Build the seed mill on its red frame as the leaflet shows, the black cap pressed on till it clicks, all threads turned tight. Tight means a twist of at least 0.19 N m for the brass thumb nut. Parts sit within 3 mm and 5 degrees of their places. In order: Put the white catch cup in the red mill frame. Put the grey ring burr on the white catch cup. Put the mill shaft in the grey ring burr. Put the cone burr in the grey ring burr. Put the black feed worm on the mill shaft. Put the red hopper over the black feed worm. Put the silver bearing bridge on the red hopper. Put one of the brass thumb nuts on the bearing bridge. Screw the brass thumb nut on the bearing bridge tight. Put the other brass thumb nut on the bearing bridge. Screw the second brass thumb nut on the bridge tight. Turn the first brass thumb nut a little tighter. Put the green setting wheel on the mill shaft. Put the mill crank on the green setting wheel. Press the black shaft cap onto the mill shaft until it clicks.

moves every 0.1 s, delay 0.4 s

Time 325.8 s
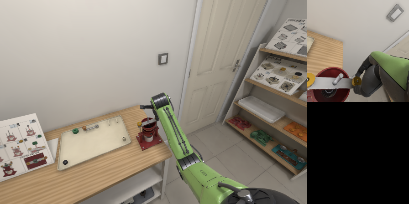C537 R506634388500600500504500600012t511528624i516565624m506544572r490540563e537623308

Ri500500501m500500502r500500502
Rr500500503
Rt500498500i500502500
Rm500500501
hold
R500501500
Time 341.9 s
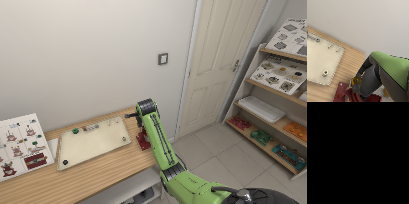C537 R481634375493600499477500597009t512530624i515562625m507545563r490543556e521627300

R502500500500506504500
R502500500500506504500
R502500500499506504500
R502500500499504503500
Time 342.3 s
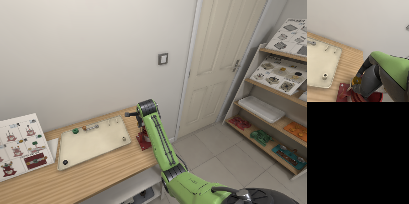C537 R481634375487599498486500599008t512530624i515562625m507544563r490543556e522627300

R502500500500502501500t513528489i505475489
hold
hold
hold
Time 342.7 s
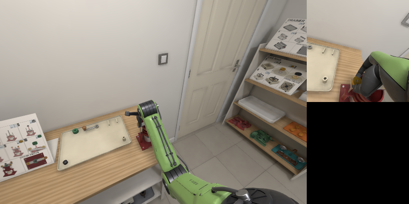C537 R481634375481598499494500600008t510531624i515562625m507544563r490543556e523628299

Rt515528489
R502500500
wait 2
Rt511521493i503481493
Rt503507498i500493498
Rt499499500i499501500
Rt500498500i499502500
Rt501497500i500503500
Rt501496500i500503500
Rt502494500i500506500m500499505r500498504
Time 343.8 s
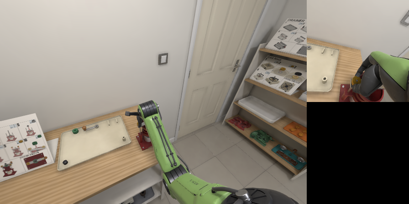C537 R482634375481598499494500600009t512530624i517563625m507545563r490543556e523628299

Ri499504500m500499506r500497506
Rt502497501i499503500m500500506r500498508
Rm499500506
R501498500t501500500m499500505r500500504
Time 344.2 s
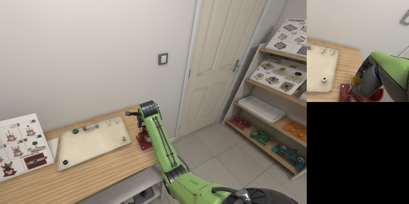C537 R482634375481598499495500600015t512526624i516567626m507544563r490543556e523628299

R502490500500501500500t501501500m500499503
R504479500500502500500m500500502r500500502
R506469500499503500500
R509465502500504500500
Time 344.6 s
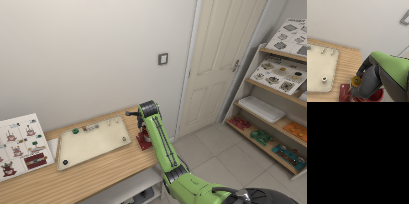C537 R482634375481598499495500600020t514522625i515571626m506543571r490540564e524628299

R522472509503506498500
R537485516507508497500
R546498520510508496500
R549507520512507494500
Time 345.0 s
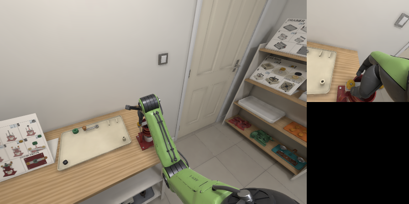C537 R484624376481598499498500600019t515523625i515571626m506543573r490540566e523625303

R549509518513505493500
R548507516513504493500
R546503514513502493500
R542500512513501493500
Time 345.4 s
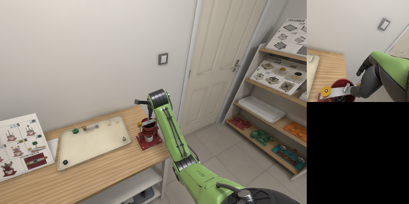C537 R500619383487598512509489599019t515523625i515571626m506543574r490540566e533623307

R535498508511499493500
R526497505509498494500
R514498503505499497500
R505499501502500499500
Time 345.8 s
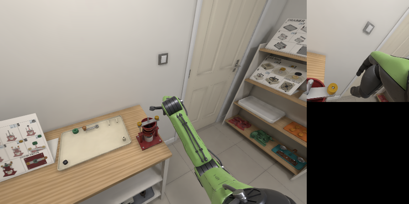C537 R520621390498595532512469594019t515523625i515571626m506543574r490540566e554624303

hold
R500500500
hold
hold
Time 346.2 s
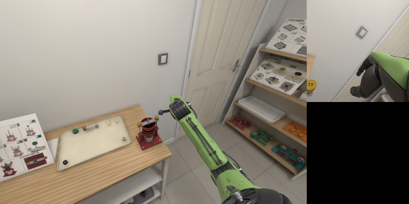C537 R530621393503591542508458591019t515523625i515571626m506543574r490540566e567622299

hold
R499500500
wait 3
Rt500499500i500502500m500500501
Rt500492501i501510501m499501510
Rt500479501i502521501m498515535
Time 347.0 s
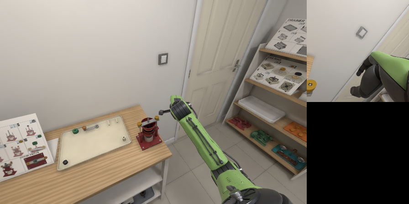C537 R530621393503591542508458591019t515523625i515571626m506543574r490540566e567622299

Rt500470499i505526500m498537547
Rt500473497i505521498m499558539
Ri506514498m502545518
Ri504508498m502527502
Rm502512499
hold
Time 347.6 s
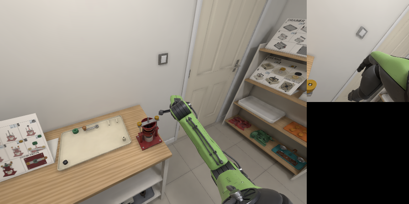C537 R530621393503591542508458591054t515505626i517591627m505555608r490540566e567622299

hold
hold
B496500507
B488500520
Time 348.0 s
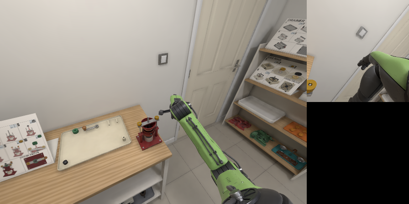C537 R530621393503591542508458591096t515489623i523606624m506603625r490540566e567622299

R499499498 B479499537
R499498497 B470499551
B464498562
R499499499 B460498568
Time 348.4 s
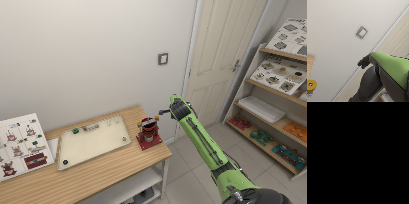C537 R530621393503591542508458591096t515488623i524606624m506606625r490540566e568622299

R499499500500499500500 B460497569
B461498566
R500500500500500500500 B465498558
B472499547
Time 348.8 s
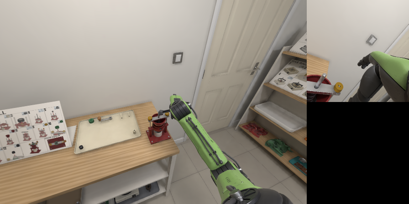C537 R530621393503591542508458591096t515488623i524606624m506606625r490540566e567622299

B481499533
R501502502 B491499516
B501500506
R501501502 B513500506
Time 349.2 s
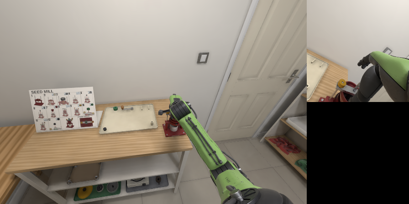C537 R529620393503591542507458591096t515488623i524606624m507606625r490540566e567622300

B525500513
R498501502 B536500520
R496502503 B546501527
B554501532
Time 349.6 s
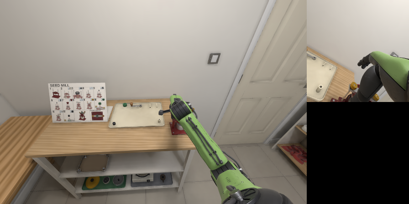C537 R530620393503591542507458590096t515488623i524606624m507606625r490540566e567622300

B560502534
B564502536
B567502537
B566502536
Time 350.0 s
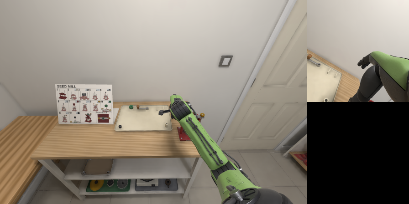C537 R529620393503591542507458590096t515488623i524606624m507606625r490540566e567622300

B563502536
B559502533
B553501529
B544501523
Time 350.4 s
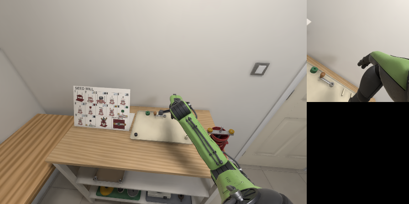C537 R529620393503591542507458591096t515488623i524606624m507606625r490540566e567622299

B534501519
B523500513
R502498497 B511500505
hold
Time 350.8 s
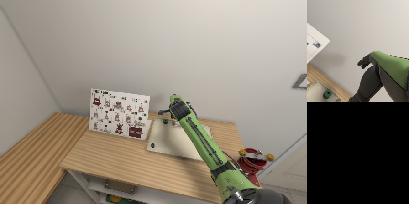C537 R530621393504591541507458591096t515488623i524606624m507606625r490540566e568622299

hold
hold
R499500501500500500500
R499501501
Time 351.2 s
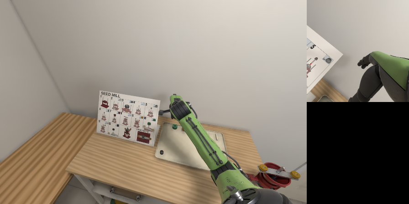C538 R530621393504591541507458591096t515488623i524606624m507606625r490540566e568622298

hold
hold
hold
hold
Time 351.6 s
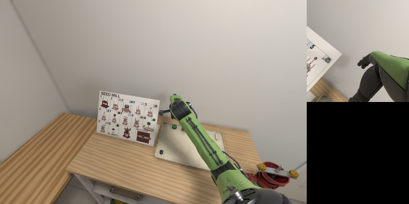C537 R530620393504591542507458590096t515488623i524606624m507606625r490540566e567622299

hold
hold
hold
hold
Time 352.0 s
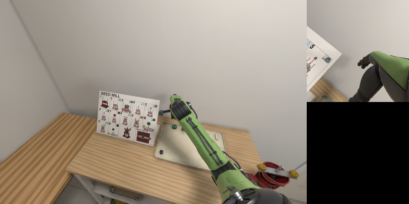C537 R530620393504591542507458590096t515488623i524606624m507606625r490540566e567622299

hold
hold
hold
hold
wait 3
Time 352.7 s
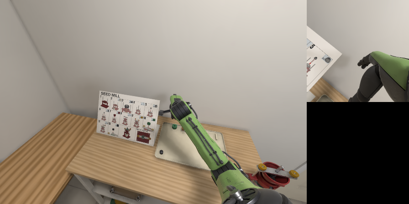C537 R530620393504591542507458590096t515488623i524606624m507606625r490540566e568622299

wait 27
Rt500502501i500498501m500498500
Rt500515502i500487501m500490500
Rt500518501i500485501m500487500
Rt500514501i500488500m500487500
Rt500511500i500490500m500487501
Rt500507500i500488500m500488500
Rt500507500i500488500m500488500
Ri500496500m500495500
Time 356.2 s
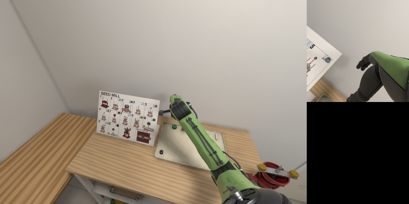C537 R530620393504591542507458590076t515503624i523592626m506596625r490540566e568622299

Rt500503500i500497500m500495500
Rt500503500
Rt500502500m500498500
Rt501511499i500494499m500494499r500500498
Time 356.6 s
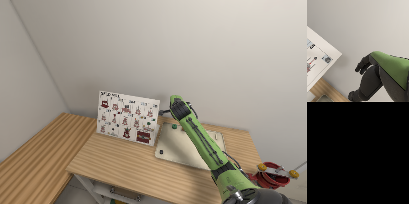C537 R530620393504591542507458590054t515512625i523579625m506581625r490540566e568622299

Rt500503500i500498500m500498500r500500499
R503504505498502501500t500499500i500501500m500501500r500500501
R509511514494506501500r500500501
R513517521491509502500t500497500
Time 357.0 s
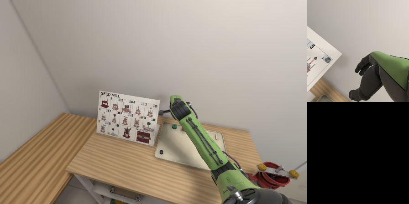C537 R530620393504591542507458590048t515515625i523578625m506578625r490540566e568622299

R515520522489511503500
R515521520489511503500
R514521518489511503500
R512521515488511504500
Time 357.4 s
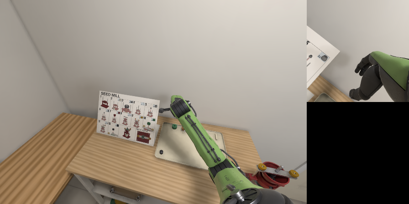C537 R532624397505593536513463592047t515516624i523577625m506578625r490540566e566622301

R510522512488510504500
R508527510488509503500
R506533507489507503500
R503536503493503502500
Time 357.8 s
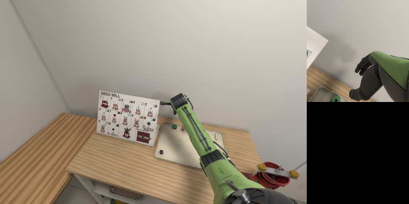C537 R538633404504598519530481593047t515516624i523578625m506578625r490540566e559618308

R502537500497500501500
R501535499500497500500
R501531499500497500500
R500526499500497500500
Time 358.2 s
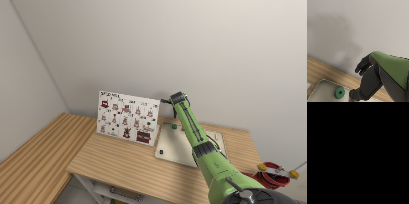C537 R541646408501600501542499591047t515516624i523578625m506578625r490540566e552614314

R500521500501497500500
R500514500
hold
R500500499500500500500
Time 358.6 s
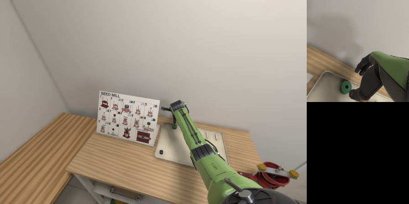C537 R541661408500600499539500592047t515516624i523578625m506578625r490540566e550616313

hold
R500500500
R499504500
R499511500500499500500
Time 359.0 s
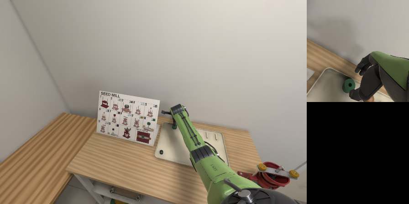C537 R541666408500600500536500593047t515516624i523578625m506578625r490540566e550617312

R499516500500498500500
R499516500500498500500
R499513500500498500500
R499510500
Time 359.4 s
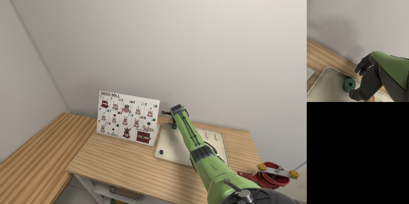C537 R541667407500600500536500593047t515516624i523578625m506578625r490540566e550618312

R499505500
R500502500
hold
hold
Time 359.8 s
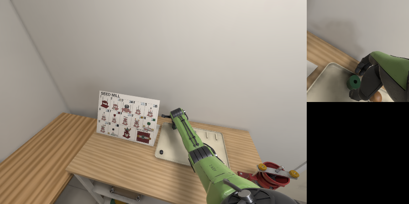C537 R541673407500600500533500594047t515516624i523578625m506578625r490540566e548618312

Rt500506500i500495500m500495500
hold
Ri500495500
R499501499t500504500i500495500m500499500
Rt500504500i500495500
Rt500504500i500498500
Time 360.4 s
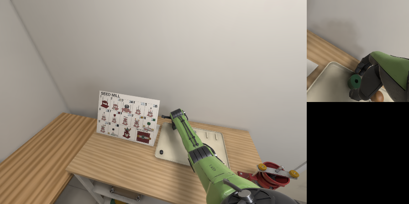C537 R541674408500600500533500594046t515516624i523577625m506578625r490540566e548618312

Rt500504500i500500499
Rt500504500
Rt500505500
Rt500503499i500498500m500497499
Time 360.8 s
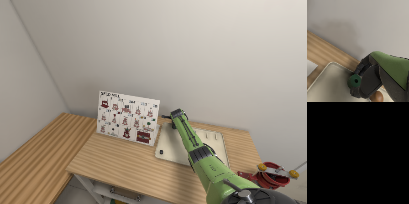C537 R541674408500600500533500594037t515522624i524572626m507576626r490540566e548618312

Rt501510497i499494499m499493498r500500498
Rt502516494i499489498m499489497r500500497
R499499500t502517495i499489498m499489497
R499491499499501500500t502515496i499488498m500489497r500500497
